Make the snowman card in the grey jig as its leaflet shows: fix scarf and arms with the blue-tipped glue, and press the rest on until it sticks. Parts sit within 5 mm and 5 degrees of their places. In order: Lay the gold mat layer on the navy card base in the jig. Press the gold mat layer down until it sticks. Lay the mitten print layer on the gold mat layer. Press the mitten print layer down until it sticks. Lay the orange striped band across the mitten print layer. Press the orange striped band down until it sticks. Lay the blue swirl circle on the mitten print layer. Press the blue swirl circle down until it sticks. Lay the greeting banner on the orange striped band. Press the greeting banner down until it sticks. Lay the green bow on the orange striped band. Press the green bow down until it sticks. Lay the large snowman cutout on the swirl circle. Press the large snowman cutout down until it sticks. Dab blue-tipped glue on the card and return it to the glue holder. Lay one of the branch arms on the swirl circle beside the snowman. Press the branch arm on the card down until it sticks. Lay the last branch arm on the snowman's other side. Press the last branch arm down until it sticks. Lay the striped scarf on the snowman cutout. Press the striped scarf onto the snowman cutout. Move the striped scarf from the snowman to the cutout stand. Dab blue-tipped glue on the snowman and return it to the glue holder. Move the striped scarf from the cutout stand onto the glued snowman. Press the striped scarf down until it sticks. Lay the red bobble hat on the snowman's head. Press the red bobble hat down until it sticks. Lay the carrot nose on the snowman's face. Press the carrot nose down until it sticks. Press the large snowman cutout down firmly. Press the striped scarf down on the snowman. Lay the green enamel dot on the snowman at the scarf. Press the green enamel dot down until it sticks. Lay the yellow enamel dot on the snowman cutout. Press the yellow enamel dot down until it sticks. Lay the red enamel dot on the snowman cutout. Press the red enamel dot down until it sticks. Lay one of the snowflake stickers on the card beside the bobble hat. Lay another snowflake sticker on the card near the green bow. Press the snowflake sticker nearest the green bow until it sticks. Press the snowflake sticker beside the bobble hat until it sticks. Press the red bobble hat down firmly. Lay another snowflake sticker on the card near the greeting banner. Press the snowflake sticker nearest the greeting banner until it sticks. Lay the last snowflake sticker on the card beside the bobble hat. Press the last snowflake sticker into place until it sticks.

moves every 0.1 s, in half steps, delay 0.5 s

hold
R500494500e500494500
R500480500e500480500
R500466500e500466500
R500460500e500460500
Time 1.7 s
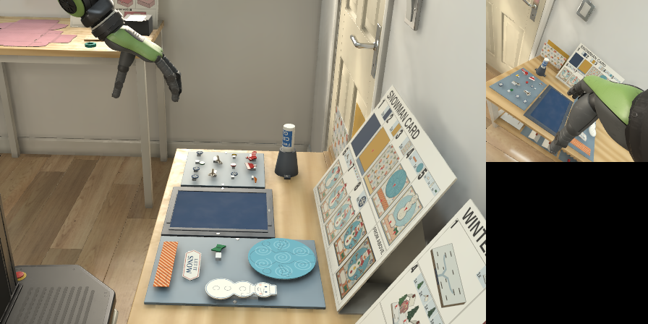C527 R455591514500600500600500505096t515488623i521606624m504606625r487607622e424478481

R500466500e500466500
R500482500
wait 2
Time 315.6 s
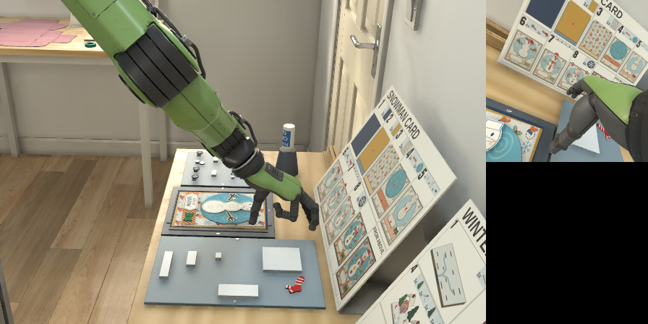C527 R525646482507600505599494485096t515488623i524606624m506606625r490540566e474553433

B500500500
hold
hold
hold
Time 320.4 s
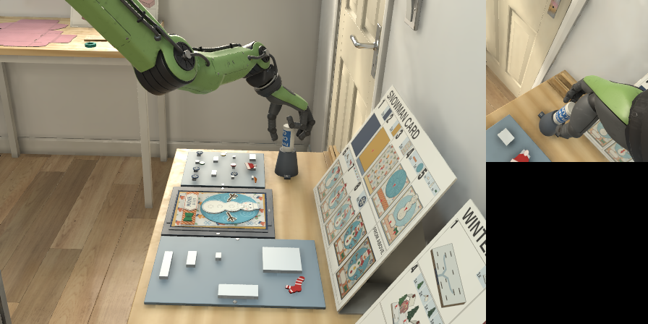C527 R532633560500600500597500526050t515514624i523579625m506580625r490540567e468570491

Rt500504500i500495500m500495500
Rt500504500i500495500m500495500
Ri500495500m500495500
Rt500504500i500495500m500495500
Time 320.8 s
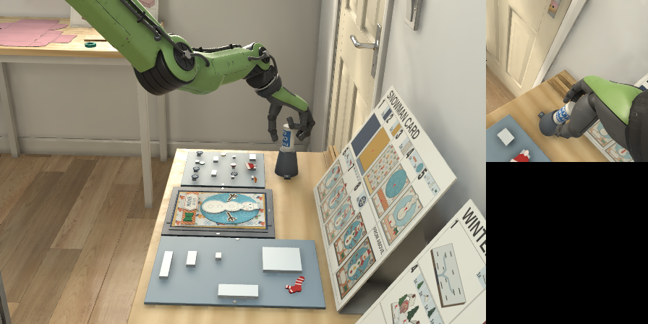C527 R532633559500600500597500525046t515516624i523577625m506578625r490540567e468570491

Rt500504500i500495500m500495500
Rt500504500i500495500m500495500
Rt500504500i500495500m500495500
Rt500504500i500495500m500495500
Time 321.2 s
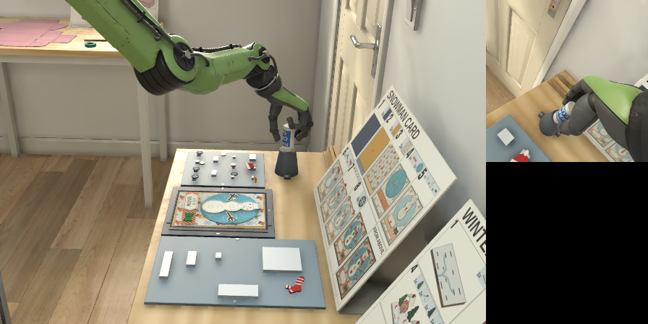C527 R532633559500600500597500525035t515521624i523571625m506571625r490540567e468570491

Rt500501500i500499500m500499500
Rt500505499i500498499m500498499r500500498
Rt500508498i499498499r500500497
R499498499t500507498m500497498r500500497
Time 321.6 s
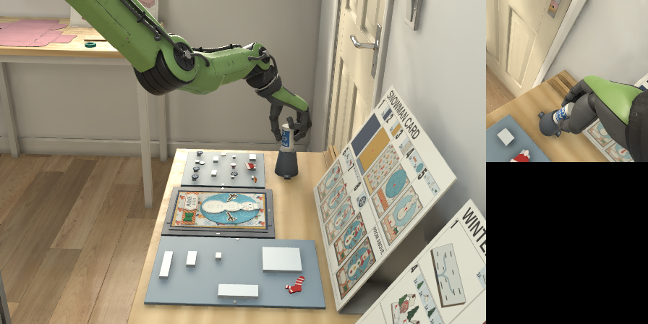C527 R532633559500600500597500525025t515525624i523565625m506565625r490540567e468570491

R500490500500502500500t500508498i499496499m500495498r500500497
R500482500500504500500i500495499r500500497
R499474501500506500500r500500497
R499468501500506500500
R500456500500510500500r500501497
R500444500500512500500
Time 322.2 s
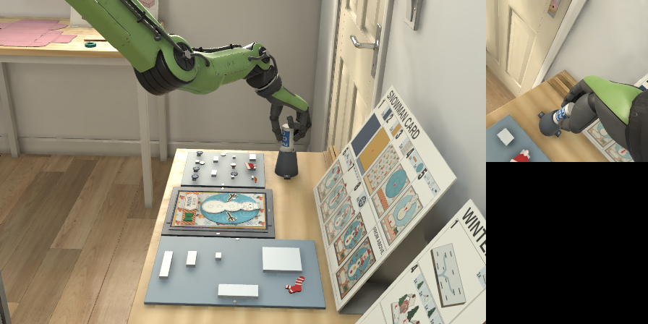C527 R532633559500600500597500525022t515527624i523564625m506565625r490540564e468570491

R500442500500514500500
R499448501500512500500t501507499r500501499
R500468500
R500488500
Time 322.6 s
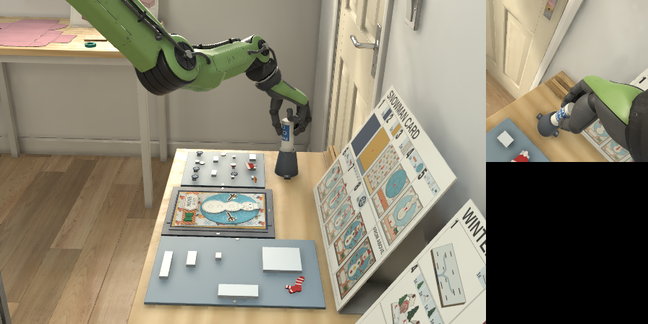C527 R532628559500600500598500522022t515527624i524563625m507564625r490540560e469570490

hold
hold
hold
hold
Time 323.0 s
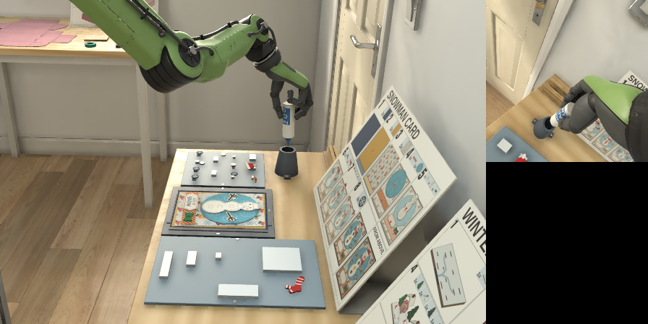C527 R532617559500600500599500513022t515527624i524563625m507564625r490542558e471568490

R499500501
hold
R499500501
hold
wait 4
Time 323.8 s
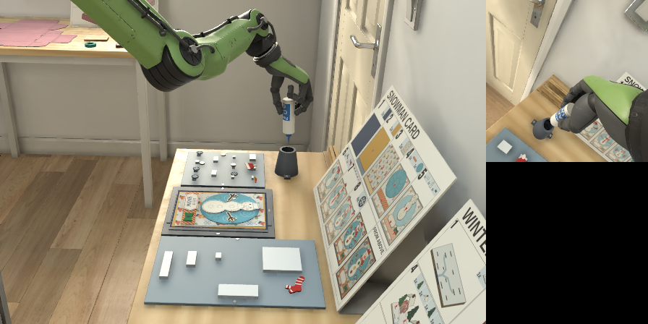C527 R532616560500600500599500512022t515526625i524563625m507564625r490542558e472568490

R484498475500510500500
R470498452500518500500t501509498m500497499
R459506432500520500500
R455512428499518499500
R453518423499516499500
R452520425499516499500
R452522425499514499500
R452522425499514499500
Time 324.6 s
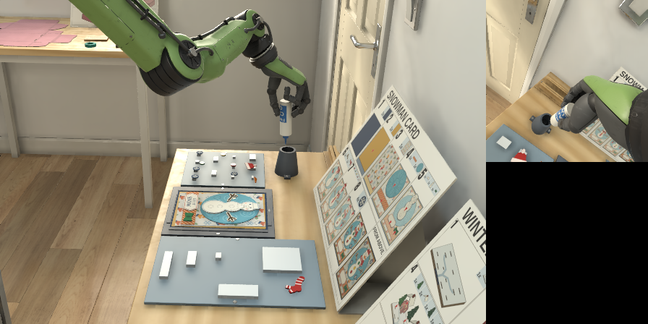C527 R529616555500600500600500506022t515526625i524563625m507564625r490542558e471569485

R453522423500512500500
R453522423500512500500
R455522425500512500500
R456524429500514503500
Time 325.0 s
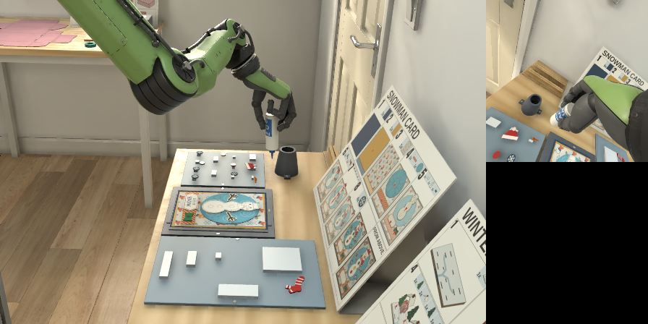C527 R520619540502600500600498494022t515527624i524563625m507564625r490542558e470571470

R464530438500516503500
R473532452499514504500
R486526474500506503500
R494514492500498503500
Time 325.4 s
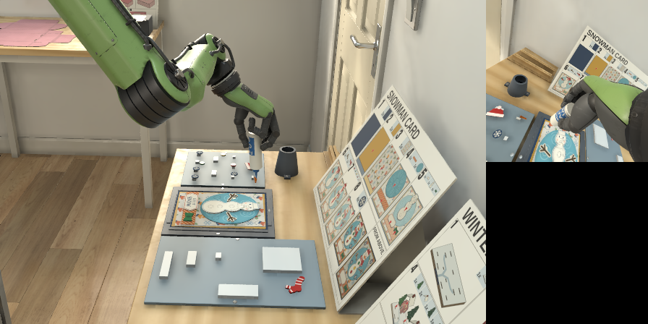C527 R510623524503600500599497485022t515527624i524563625m507564625r490542558e468570454

R499506499499494501500
R499504501499494501500
R500504500500494500500
R500504500
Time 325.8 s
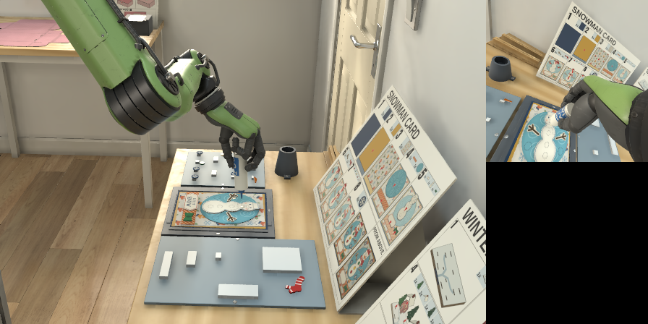C527 R503629511501600500597499475022t515527624i524563625m507564625r490542558e466568444

R500504500500494500500
R497504500500494500500
R499502499500494500500
R500502500500494500500
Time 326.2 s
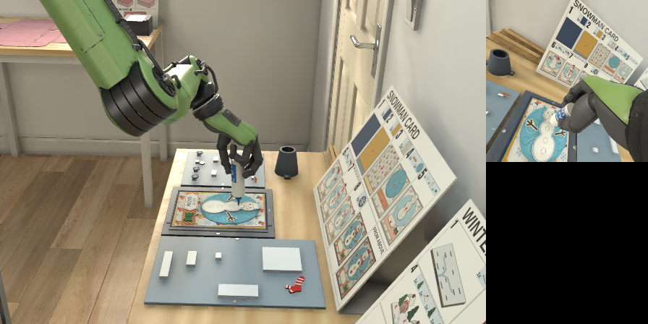C527 R502631509500600500597500478022t515527624i524563625m507564625r490542558e465568443

R500502500500494500500
R500502500500496500500
R499502501
R500502500500498500500
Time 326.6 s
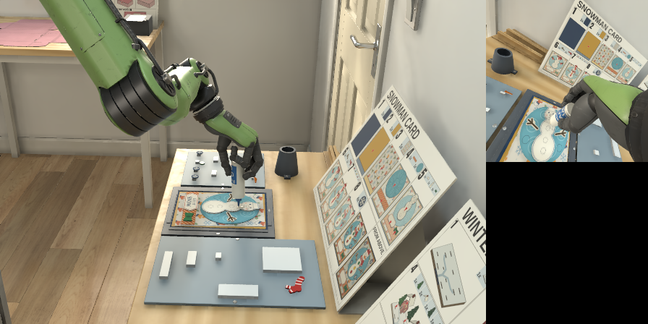C527 R502632509500600500598500482022t515527624i524563625m507564625r490542558e465568442

hold
hold
hold
R499492501500506500500
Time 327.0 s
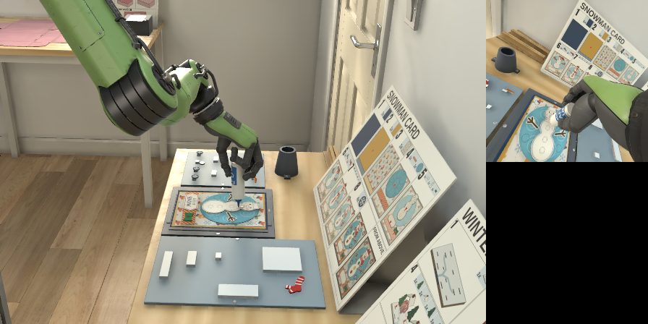C527 R502633509500600500599500485022t516527624i524563625m507564625r490542558e465567441

R497480500500510497500
R497474503500512497500
R497474500500510497500
R497484500500508497500
hold
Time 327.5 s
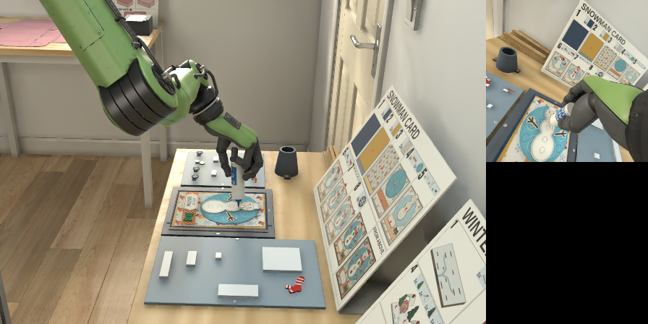C527 R502633509500600500599500486022t516527624i524563625m507564625r490542558e465567441

hold
hold
hold
hold
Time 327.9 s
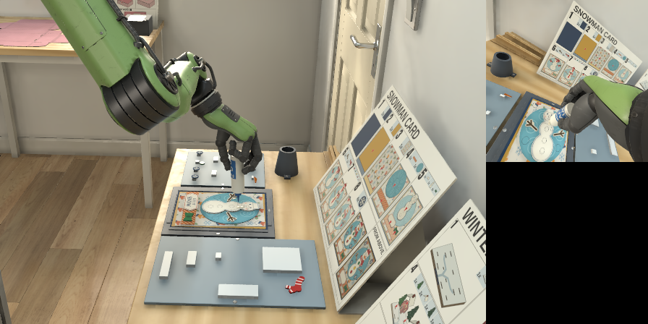C527 R502628510501600500598499479022t516527624i524563625m507564625r490542558e466567442

hold
R502494504500508500500
R503490508500518500500
R506486514501524499500
R508486518501524499500
R523484537500516500500
R538482560
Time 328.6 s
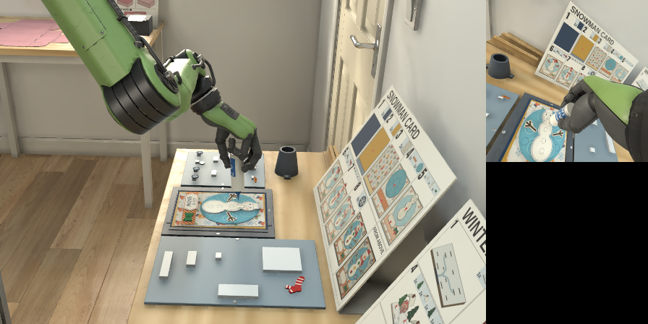C527 R502628509502600500597498477022t516527624i524563625m507564625r490542558e466567442

R548480578500496503500
R552482583502492504500
R554480583502488504500
R554480583504488504500
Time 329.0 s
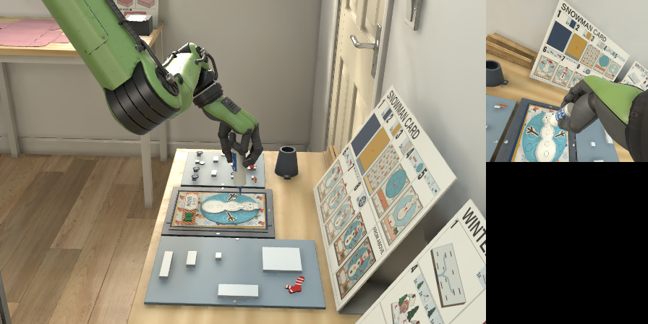C527 R503625512502600500593498463022t516527624i524563625m507564625r490542558e466570448

R553480582504484504500
R550480579503480503500
R545482572501476501500
R539484564501472501500
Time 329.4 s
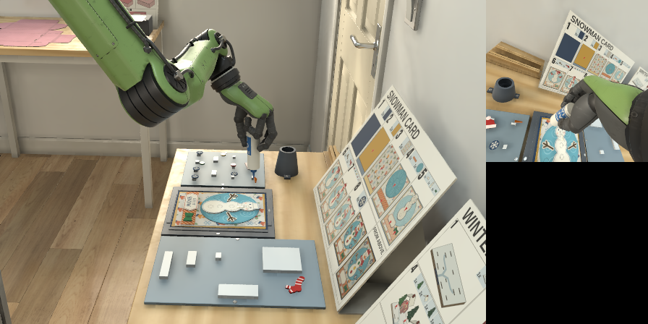C527 R512622526500600500593500463022t516527624i524563625m507564625r490542558e468572463

R531490552501472499500
R525494544501474499500
R521500537501478499500
R517506532501482499500t502508498
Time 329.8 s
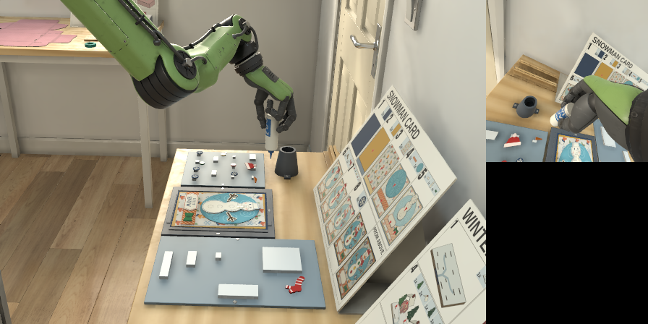C527 R523618543496600502596504474022t516527624i524563625m507564625r490542558e470571480

R511518521501486499500
R505526510500490500500
R501532501500490500500t501507499m499497500
R500534500501490499500t500506499i499497499m499498500r500500501
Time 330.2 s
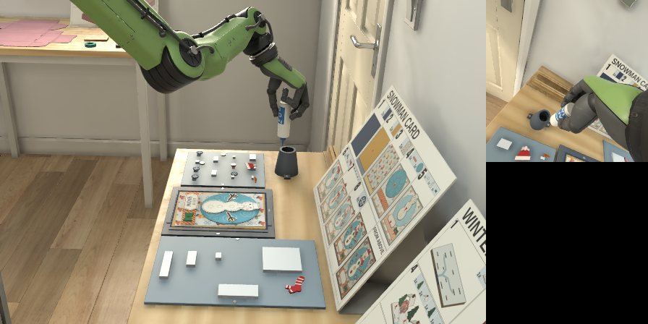C527 R530616555495600501600505492022t516527624i524563625m507564625r490542558e472568490

R499538499501490499500
R499538499500490500500m500498499
R499534499500492500500
R500526500500494500500
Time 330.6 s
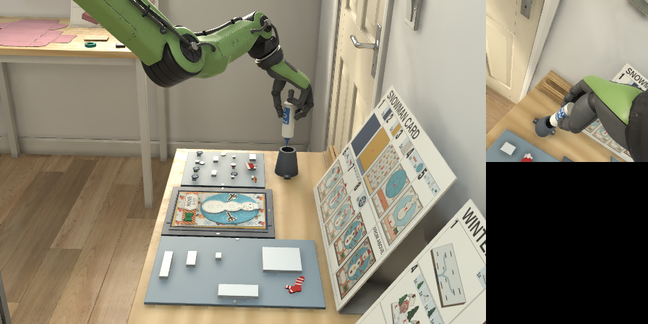C527 R532619560495600501600505503022t517527624i524563626m507564625r490542558e471567494

R499522499500494500500
R499520499i499496499m500497499
R499518499500498500500t500507498m500496499
R499516499500498500500
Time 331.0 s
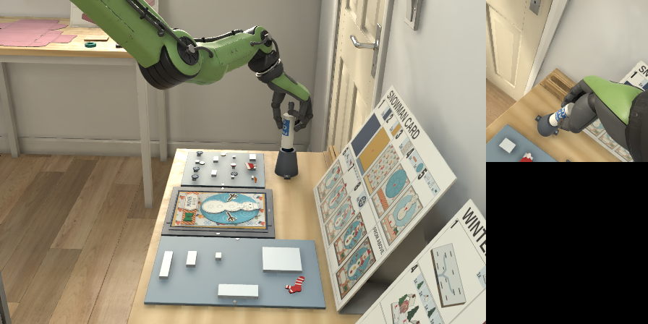C527 R532627559496600501599504510022t516527624i524563625m506564626r490542558e470568494

Rr500500499
hold
R499508499499500501500t499507499
hold
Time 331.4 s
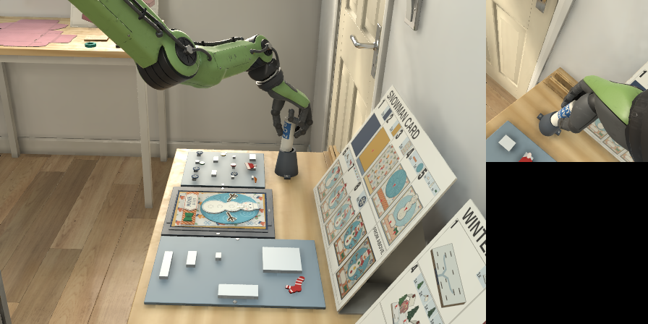C527 R532631560496600501599504514021t516527624i523563625m506564625r490542559e469569494

hold
R501504496499502501500
R502502494499504501500
R502502494
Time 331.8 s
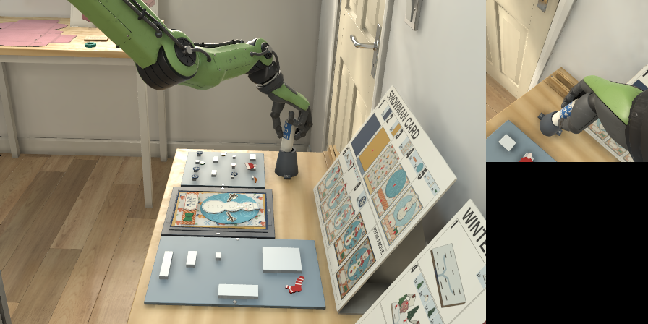C527 R533632560496600502599504516021t516528624i523562625m506565626r490542558e469569494

hold
hold
R501502496
hold
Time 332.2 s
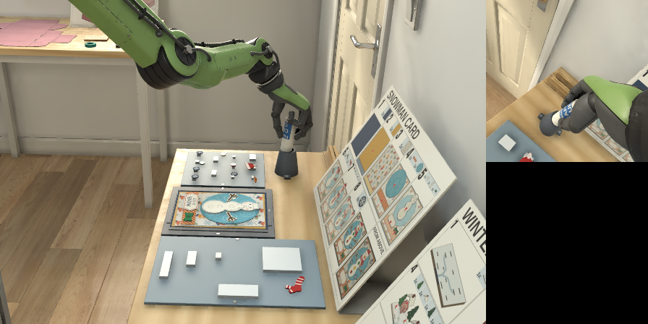C527 R533632560496600501599504515021t516527624i523562625m506565626r490542558e469569495

hold
hold
R501498496500502500500
R504496496
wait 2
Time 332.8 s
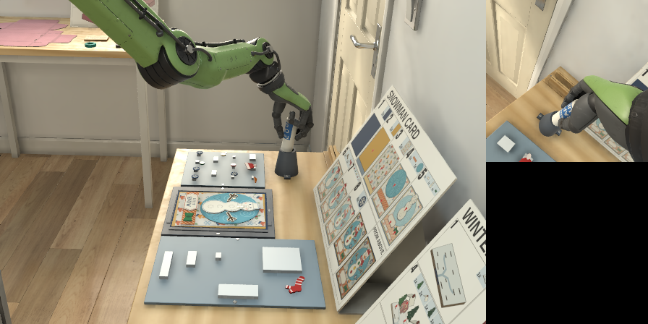C527 R533632559496600501599504514021t516527624i523562625m506565626r490542558e469568495

hold
Rt499507498i500497499m500495498
R501498499
hold
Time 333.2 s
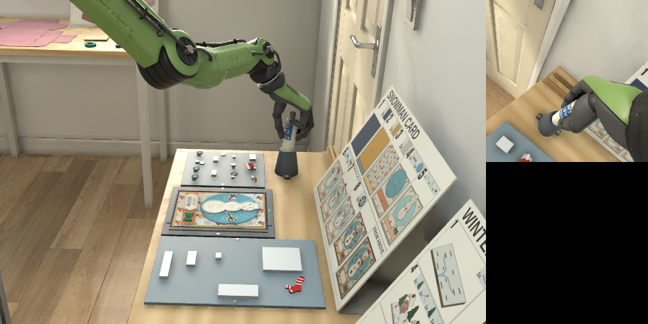C527 R534632559496600501599504513021t516527624i523562625m506565626r490542558e470568494

R503498497
hold
hold
R500498500500500500500
hold
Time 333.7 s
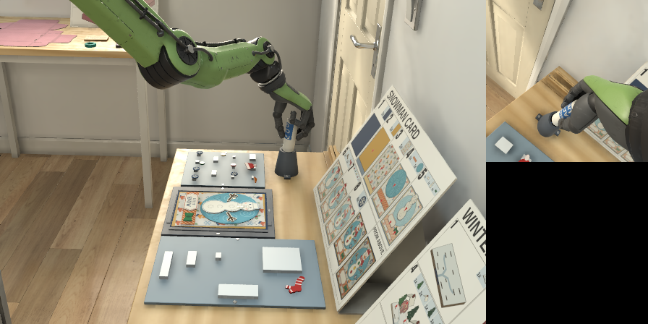C527 R534631559496600501599504513021t516527624i524562625m506564626r490542558e470568494

hold
hold
hold
hold
